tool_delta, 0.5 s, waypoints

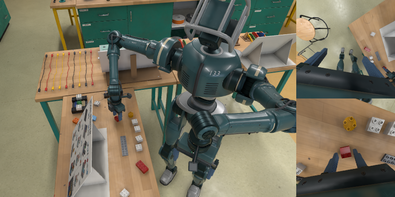R -173 1013 905, 0 100 1, 66 1 -75, 46. L 153 673 384, 0 100 0, -84 0 55, 110. Base. Camera 1044, 1 69 72, 100 -1 0

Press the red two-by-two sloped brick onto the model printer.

R499501511501500501500 L500500500 B500500500
